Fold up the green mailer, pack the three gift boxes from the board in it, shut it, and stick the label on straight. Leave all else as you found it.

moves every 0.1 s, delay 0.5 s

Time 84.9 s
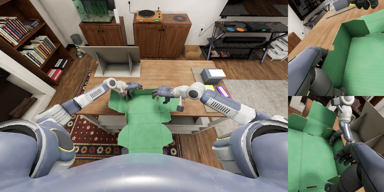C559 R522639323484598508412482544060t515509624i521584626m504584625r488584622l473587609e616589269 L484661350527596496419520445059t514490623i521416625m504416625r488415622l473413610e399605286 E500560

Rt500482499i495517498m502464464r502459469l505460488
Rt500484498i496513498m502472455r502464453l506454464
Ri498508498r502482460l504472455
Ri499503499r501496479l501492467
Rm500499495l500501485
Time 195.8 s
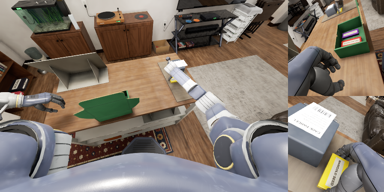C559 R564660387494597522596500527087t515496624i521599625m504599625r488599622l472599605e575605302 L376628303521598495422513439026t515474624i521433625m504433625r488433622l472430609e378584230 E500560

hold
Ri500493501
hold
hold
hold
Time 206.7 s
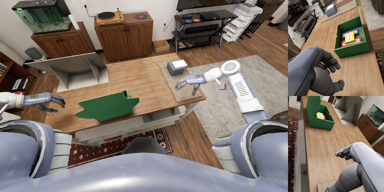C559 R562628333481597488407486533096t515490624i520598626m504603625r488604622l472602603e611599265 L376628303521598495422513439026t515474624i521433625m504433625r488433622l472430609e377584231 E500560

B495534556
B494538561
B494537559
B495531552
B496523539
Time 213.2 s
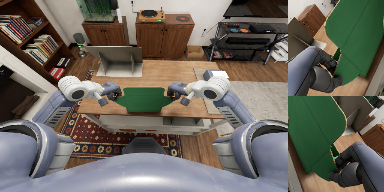C559 R536620316494600497440499580005t515535625i521555626m504553626r487553622l472554610e610603257 L459620316506600497441501419007t515466624i521443625m504444625r487448622l472444609e385603256 E500560

hold
Rt499524489 Lt501489496i500509497m500502499r500501500l500501500
R500501502500499500500 L500501503t501488496i500511496
Lt501485494i499513495m500502499
Lt501483493i499514494m500502499
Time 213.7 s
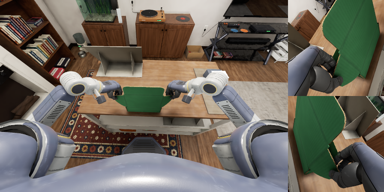C559 R535620318495600496433500575000t518539623i527555626m504549622r487549622l473551609e611601260 L460620317505600496434500425003t515464624i521444625m504447624r488449622l472447609e384600260 E500560

Ri491482491m501497499 Lt501481492i499515494m500503499
R499501503500495500500 L501501503501505500500t501478490i499517493m500503498
R497501506502486501500 L504501506502514499500i498518492m500504498r500501500l500501500
R495502509502480501500t503524489i497483492m500496498 L506502509502520499500i498519492
R493502510503479501500e505492503 L506502510502522499500t501478490m500503499
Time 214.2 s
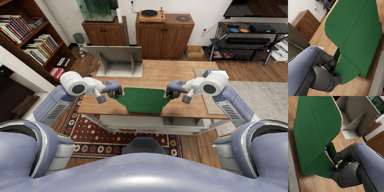C559 R535620318495600496433499574000t518539624i529553626m504550622r487549622l473551609e611601260 L460620318505600496434500425000t516461623i521443625m504450623r488450622l472448609e384600260 E500560

R493502510503479501500e504493505 L506501510503522499500
R493501509503479501500i502486494m500495497 L507501509503521499500
R493501509503479502500 L507501508503521499500
R493502508502479502500 L507502508503521498500
R493503508502479503500i499485493 L507502507503521497500t500480492i497515494r500501500
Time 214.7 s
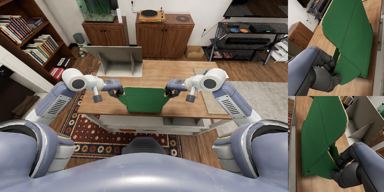C559 R534620320495600498419497558000t514539623i519553625m504550623r487549622l473551609e611600263 L461620320505600498419503441000t516460623i521444625m504451623r488451622l472449609e383599263 E500560

R492503507503479504500 L508502507502521496500t500483494i497513495
R491503506503479505500 L509503506502521495500t500485494i498512495m501503499
R491503506503479505500 L510503506503521495500t501483494i500512495e504500507
R491503506502480505500t502523490m501494497 L510503506502520495500t501480492i500513494m501504498e504498510
R490503506500480504500 L510503506500520496500t502478491i500514494m500506497e506498514
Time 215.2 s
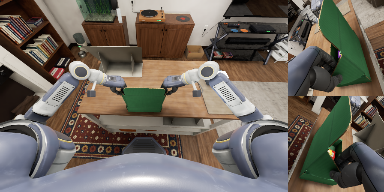C559 R530620324492600500403492522000t516539623i522553625m504550623r487549622l473551609e610597272 L465620324508600501403508478000t516460623i522445625m504450623r488451622l472449609e385597271 E500560

R490504507497480503500 L510504506497521496500t501481492i499513495m500505497e509497518
R489505508495480503500m501492495 L511505507495521497500t502478490i499514494m500506496e511494522
R491505507496484502500 L509505506496515499500t502481492i498512495
L504504504498507500500t502479491i499513494m500508496
Lt502478490i498514493m501509495
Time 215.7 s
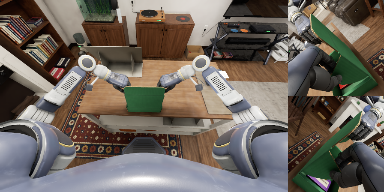C559 R524621326482598500403483482000t516540623i522553625m504551623r487549622l473551609e605598281 L471621326517599500403517517000t515461624i521446625m505449624r488452622l472449609e389597281 E500560

R499502501500500500500
R499502501 Lt503478490i499514494
hold
hold
R502507509495505502500 L499507509495497497500
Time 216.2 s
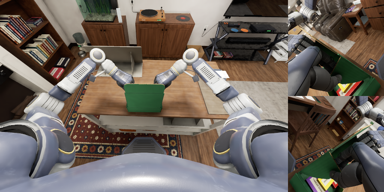C559 R520622327480598489412478459000t516540623i522552625m504551624r487549622l473551609e598595293 L475621327519598489411522541000t514460623i521447625m503449624r488452622l472449609e396594293 E500560

R505512514491509505500 L499512515491493494500
R505514516490510507500t502522490i498486494m501490494e504511485 L499514518489492494500
R505515516489510506500 L498515518489492494500
R505517515488510505500 L498517517489491495500t502479491m499511494
R505518515488510504500 L497519517488490497500
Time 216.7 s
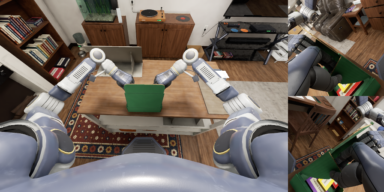C559 R520622327480597489411477460000t515540623i522552625m504552624r487549622l473551609e598595294 L475621327520597489411522540000t515460623i522447625m505448624r488452622l472449609e396594293 E500560

R505519515488510503500 L496520516487490498500
R505519514487509503500 L496520515487491498500
R504520513486508501500 L497522514486492500500m503512493
R504522512485507499500t502521491m499488492 L498523513486493502500e501503498
R504522512485506498500 L497524513486494502500e501502499
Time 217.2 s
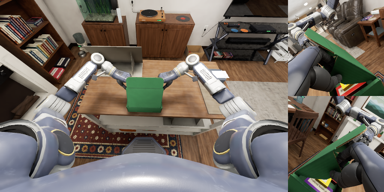C559 R522628334466591474409462483000t516540623i523552625m506552624r487549622l473551609e596599292 L474627335533591474410539519000t515460623i523447625m503448625r487451622l472449609e400598294 E500560

R503521511487505498500 L497523512487494502500m504513492r500501499
R502514508492503499500m504487491 L498516508492496502500
R501507506 L499509505
hold
Rm504486491 Lt501480491i497514493m501513491
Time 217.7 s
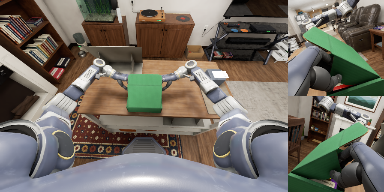C559 R524637340460581457409459508000t516540623i523553625m503552624r487549622l473551609e591602294 L472636340539581456409541495000t515460623i523447625m501448625r487451622l472449609e405600297 E500560

Rt501516494i498489496m504489494 L499505503500500500500
Rt500506498i499496499m501496498
Rt500499500i500501500m498500500r500501500l500501500
Rt499498500i500502500m496502500r500503500l500503500
Rt499497500i500504500m498503499r500504500l500504500 Lt500481492i500513494
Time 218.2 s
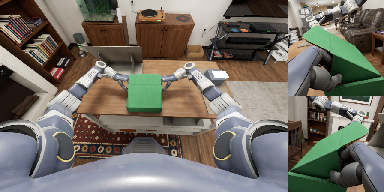C559 R525640341460577450409462516000t516540623i523552625m501552624r487548622l473551609e588601298 L472640342539577450408538487000t516459623i523447625m504447625r487451622l472449609e409600300 E500560

Rt500496500i500504500m498504500r500505500l500505500
Rt499491500i499509500m500507500r499516502l500514500
Rt499490501m502508501r499512500l500511500
Rt499491501r500510501l500508500
Rt500499501i499502500r501503499
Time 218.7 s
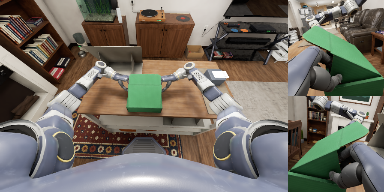C559 R525640341459577451409462516002t516537624i523554626m501554625r487550622l473553609e588601297 L472640342539577449408538487000t516460623i520447625m508448625r487451622l472449609e409600300 E500560

Rt500503500m502502500r501501499l500501500 Lm496514491
hold
hold
Lt500482493m497515490
hold
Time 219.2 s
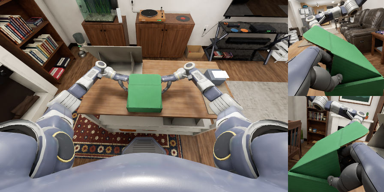C559 R525640341459577451409462516023t515525625i522564626m502563625r487565623l473566609e588602297 L472640342539577449408538487000t517460623i523447625m509448625r487451622l472449609e409600300 E500560

hold
R501502504
R501497511500501500500
R503491518500502499500e509492499
R510490520e511489500
R519493516500501499500
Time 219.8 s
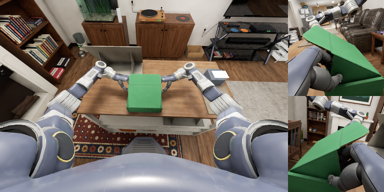C559 R525640341459577451409462516020t515529624i521564626m504565625r487565621l473567609e588602297 L472640342539577449408538487000t516460623i523447625m506448625r487451622l472449609e409600300 E500560

R531496510
R538497505501501501500
R526495502510504506500
R510492500519506510500e529519455 Lm500516489
R503490499523508512500e524523450
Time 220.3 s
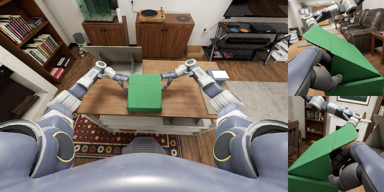C559 R527636346459577452409463517020t515529624i521564626m504565625r487565621l473567609e588598301 L472640342539577449408538487000t516460623i523447625m505448624r487451622l472449609e409600300 E500560

R502490500523508513500
R502490501523508513500
R502492501523509513500
R502492500524509513500
R502492500524508513500e488528459
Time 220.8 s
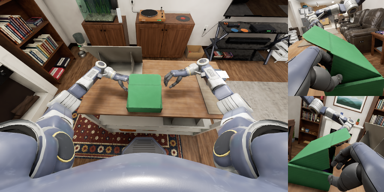C559 R539632348450580466413453516020t515529624i521564626m504565625r487565621l473567609e595599293 L472640342539577449408538487000t516460623i523447625m505448624r487451622l472449609e409600300 E500560

R502493501523508513500e484525463
R501494501523508513500e479525467
R501494501523508513500e475523470
R498494502522507513500e475520476
R486496505515502513500
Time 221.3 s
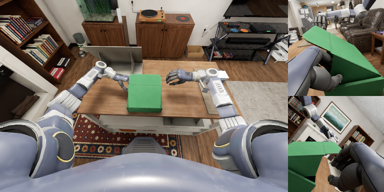C559 R539626348429570512430429502020t515529624i521564626m504565625r487565621l473567609e595613274 L472640342539577449408538487000t516460623i523447625m504448624r487451622l472449609e409600300 E500560

R476499509507497511500
R482502508502496506500
hold
hold
hold
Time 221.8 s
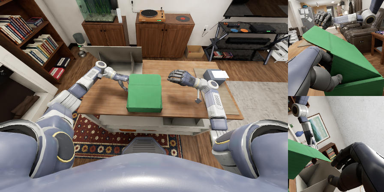C559 R539619349421537549448418477020t515529624i521564626m504565625r487565621l473567609e585623263 L472640342539577449408538487000t516460623i523447625m504448624r487451622l472449609e409600300 E500560

Lr501501499
hold
hold
R500504502
hold
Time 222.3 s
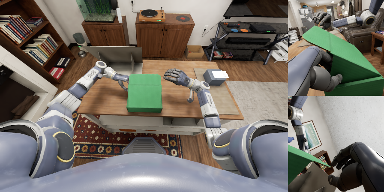C559 R532617351416525548457415470020t515529624i521564626m504565625r487565621l473567609e582623267 L472640342539577449408538487000t516460623i523447625m504448624r487451622l472449609e409600300 E500560

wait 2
R493502502502500500500t500497500i500503500m500503500r500503500l500503500
R487502502504499500500
R484502503504499500500
R483503503
R483503503
R485502503501500500500e494506487
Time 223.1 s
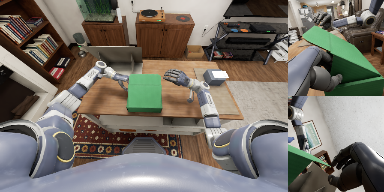C559 R532618351416525548457415470020t515529624i521564626m504565625r487565621l473567609e582624267 L472640342539577449408538487000t516460623i523447625m504448624r488451621l472449609e409600300 E500560

R492502503
R498503502
hold
hold
Rt500505500i500495500m500496500r500496500l500496500 Lt500486495i498510496m501511493
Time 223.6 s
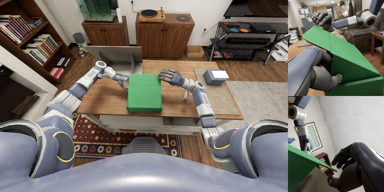C559 R524618351416523548457417465026t515526624i521567626m504568625r487568621l473569609e579625268 L472640342539577449408538487000t516460623i523447625m504448624r488451621l472449609e409600300 E500560

Rt500506500i500494500l500495500 Lt500495499i499503499m500504498r500501500
Rt500506500i500494500m500495500r500496500l500495500 Lt500501500i500499500m499499500r500499500l500499500
Rt500505500i500494500m500495500r500495500l500494500 Lt500502500i501498500m498498500r500498500l500497500
Rt500504500i500494500m500495500l500494500 Lt500503500i501497500m500497500r500496500l500496500
Rt500504500i500494500m500495500r500495500l500494500 Lt500504500i500496500m500496500r500496500l500495500
Rt500505500i500498499m500495500r500495500l500494500 Lt499508500i499494500m500492500r500487500l500491500
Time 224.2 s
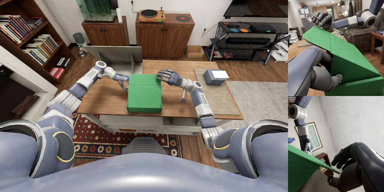C559 R521617351416523549457417464022t515528625i521565626m504566625r487566621l473567610e579625267 L472640342539577449408538487000t516460623i522447625m506448624r488451621l472449609e409600300 E500560

Rt500505500m500495500r500495500l500494500 Lt499508500i499494500r500489500
Rt500505500m500499500r500495500 Li499496500l500493500
Rt501510496i499493498m500498498r500494500l500497500 Lt500501501l500495500
Rt502520491i499488496m500494496
Rt503526487i499483494m500490495 Li499499500
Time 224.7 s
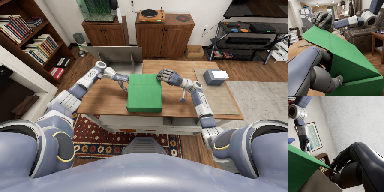C559 R521617351416523549457417464007t515536625i521557626m504558625r487559621l473558610e579625268 L472640342539577450408538487007t516465624i523442625m504443625r488447621l472444609e409600300 E500560

hold
Rt503524489m501491496
Rt502524489
hold
L499503504
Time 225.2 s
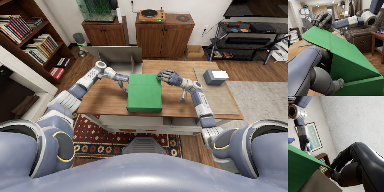C559 R521617351416522549457417464001t515540624i521555625m504558625r487551622l473553610e579625268 L472640342539577450409538487018t515471624i522437625m504437625r488436622l472434609e409600300 E500560

L499501507
L500498511
L500494517500500501500
L498491523
L485492520500499501500
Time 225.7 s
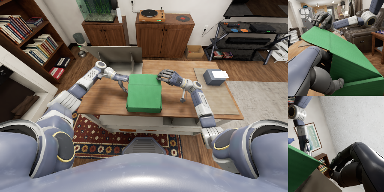C559 R521617351415522549458417464000t517540624i524554626m504556625r487551621l473553610e579625268 L472640342539577450409538487018t515470625i521436625m504437625r488436622l472434609e409600300 E500560

L472496512
Rt500524489i496484493m500493497 L467501504502498497500e473501482
L471505498505497493500
L482510489509495487500
L494514483513492482500
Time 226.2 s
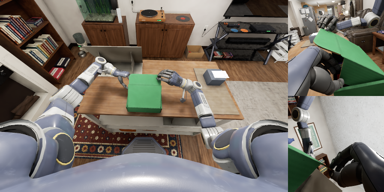C559 R521617351415522549458417464000t517540624i524554626m504556625r487551621l473553610e579625268 L471636348539578450408537487018t515470625i521436625m504437625r488436622l472434609e412596305 E500560

L499515481515490480500
L500515481516491479500
L502515483514492481500
L505516485511493484500
L511516488507496491500e509521463
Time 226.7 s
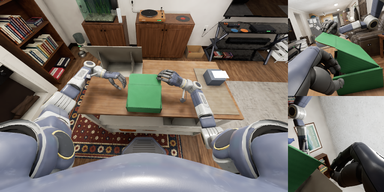C559 R521618351415522548458417464000t515540624i521555626m504556625r487551621l473553610e579625268 L459637345553576462416552485018t515470625i521436625m504437625r488436622l472434609e405599298 E500560

L516514492
L512509497
L504505500
Lm500498501
hold
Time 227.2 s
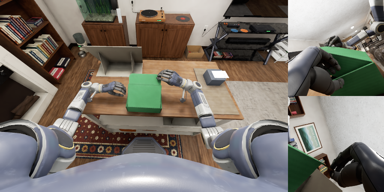C559 R521617351415522549458417464000t515540624i521555625m504556625r487551621l473553610e579625268 L462643336580559491440580491018t515470625i521436625m504437625r488436622l472434609e406617274 E500560

hold
hold
L500505502
Lm500498501
hold
L500504502m499498501
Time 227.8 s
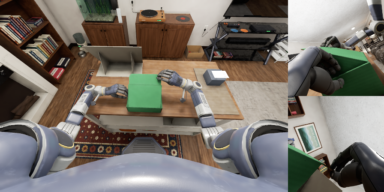C559 R521617351415522548458417464000t515540624i521555625m504556625r487551621l473553610e579625268 L466645334580559492441580492018t515470625i521436625m504437625r488436622l472434609e408620271 E500560

Rt502523490i499483492
hold
Lm500499500
L499505503
L499509503
L500512503
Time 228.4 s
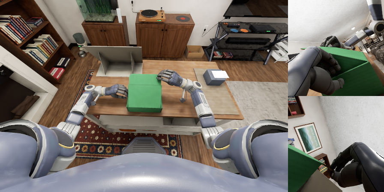C559 R521617351415522548458417464000t515540624i521555625m504556625r487551621l473553610e579625268 L466646333581559491441580492019t515470625i521436625m504436626r488436622l472434609e408620271 E500560

L500513503
L500514503m500501500
L500516503499501501500
L501516504i500501500m501504499
R499504504499500499500 Li500503500m501506499r500506499
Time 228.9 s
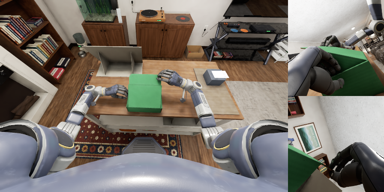C559 R522617351415522549458417464000t516539624i524554625m504556625r487551621l473553610e579625268 L465647333580559492441580492019t515470625i521436625m504436626r488436622l472434609e408620271 E500560

L502514503m500508498
Li500505500m500509498r499509499
Li500506499m500511497
R499505504495500499500 Lm500511497r499510498
R499507506487500499500t500524489i495483492 Li499506499m500512497r500511497
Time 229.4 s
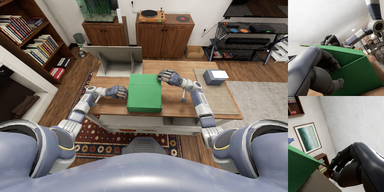C559 R522617351415522549458417464000t516539624i524553625m504556625r487551621l473553610e579625269 L465649334582557492442581493023t515470625i521434626m504431627r488431622l472434609e409619274 E500560

R499509507481500499500 L502515503i499506499m500512497r500512497
R499510507479500500500 Lm500513496
R500510507479500500500 Li500506499m500513496r501512497
R500510507478500499500e502503483 Li500506499m501513496r501513496
R500510507478500498500t502526489i492485492 Li500506498m501514495
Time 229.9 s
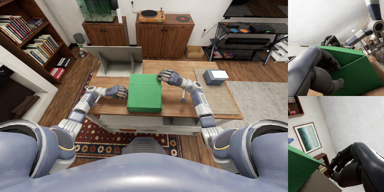C559 R522617352415523548458416466000t516539624i524553625m504556625r487551621l473553610e579625269 L465649335582557492443582494022t515470625i521435626m504432626r487432623l472434609e409619275 E500560

R500510507479500499500 Lr501513496
R500510507479500499500 Lm500514495r501514495
R500510506478499499500t505526489 Lm500514495
R501510505478499499500e506501486 Lm500515495
R501511504479500499500e508500485 Lr501514495
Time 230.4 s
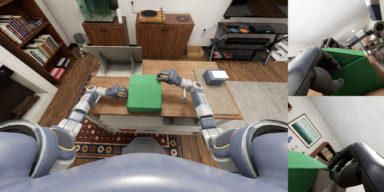C559 R522621354415537538460408499001t515537624i527550624m504557625r487551621l473553610e580625268 L465649335582556492443582494020t515470625i521436626m504434626r487433623l472434609e409619275 E500560

R501511504479500499500 Lm500515494
R500510504479499499500 Lr502515495
R500510504479499499500 Lm501515494
R501511504479499498500 Lm501515494r502515495
R501511504479499499500t507526488m501490496 Lm501516494
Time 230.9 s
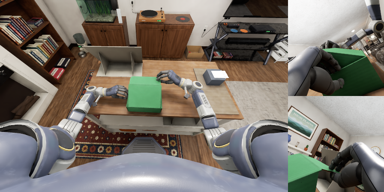C559 R522625354414547521461414533002t514538624i524551624m504558625r487551621l473553610e582624267 L465649335582556492443582494019t515470625i521437625m504435626r487434622l472434609e409619275 E500560

R501511503479499499500e512495491 Li499503500
R501511502479499499500e513494491
R501511502479499499500e512495492 Lr501515494
R500511502479499499500e512495493 Li500503499m501516493r501516494
R500511502479499499500e512494494
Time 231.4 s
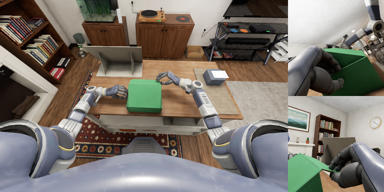C559 R521629354414551502461432562002t514538624i524551624m504558625r487551621l473553610e586622268 L465649335582556492443582494019t515470625i521438625m504435626r487435622l472434609e409619275 E500560

R501509502483499499500 Li500502499m500516493
R500506503
Lm500517493
R500503505499498499500 Lr502516494
hold
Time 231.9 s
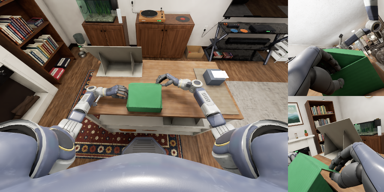C559 R521634352413547483462460583002t515538624i524551624m505558625r487551621l473553610e590618270 L465649335582556492443582494019t515470625i521438625m504436626r487435622l472434609e409619275 E500560

Li500501500m501517492
R500501505504498499500t504514495i497492496m500495498 Lr502517494
R501498506513499498500t499500500i500499500m500499500
R501496507520499498500t500499500i500501500m500502500r500502500l500502500
R501496507522499498500t501498500i501502500m500503500r500503500l500503500 Li500501500m500518492
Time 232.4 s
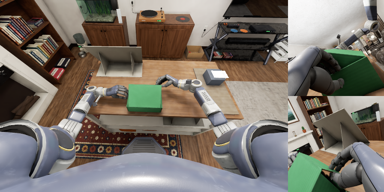C559 R521635352413543477462472588002t515538624i524551624m505558625r487551621l473553610e591617271 L466649335582556492443582495019t515470625i521438625m504436626r487435622l472434609e409619275 E500560

R501497506522499498500t501497500i501503500m500504500r500505500l500505500e495508483
R501497505522499499500t501494500i501509500m500506500r500510500l500509500
R501498505522499499500t500495500i499510500r500511500
R502498504522500499500i496509500m499503500l501506500 Lm500518491r502518493
R504497504521500499500i496503500l500505500
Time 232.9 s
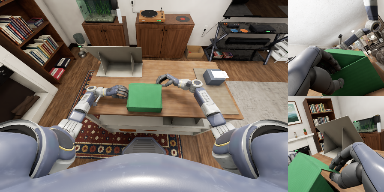C559 R522634353413548485462456581005t514536624i524553625m505559626r487551621l473553610e589619270 L466649335582556492443582495019t515470625i521437625m505436626r488435622l472434609e409619275 E500560

R507497504520500499500t500499500
R514500503517499500500e498504486 Lm501519491
R524502503513499500500e504502486
R524494501506502494500m500499500e507502478 Lr500517494
R512481498498507484500m500498500e511500468 Li500500501
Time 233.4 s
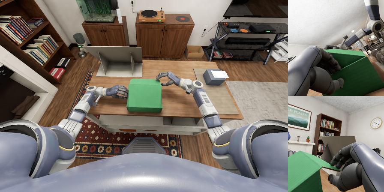C559 R523630354415552506460427555020t515530624i524565625m505566626r487564621l473563610e585622268 L466649335582556492443582495019t515470625i521437625m504436626r488435622l472434609e409619275 E500560

R501471496493510477500
R497468496491512475500
R497476498493510481500 Li500501499
R498490500
R499500503499501498500
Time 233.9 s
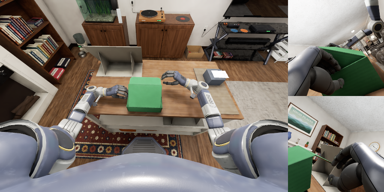C559 R532627354417551522457416534021t515530624i521565625m504566626r487565621l473566610e586622266 L466648335582556492443582495019t515470625i521437625m504436625r489436621l472434609e409619275 E500560

hold
hold
R487490500497506494500t500490501i500509501m500509500r500510500l500509500
R475477496494512488500t500482501i500517501m500517500r500514500l500517500
R469479494493515486500t500477500i500523500m500522500r500520501l499520500e514484512
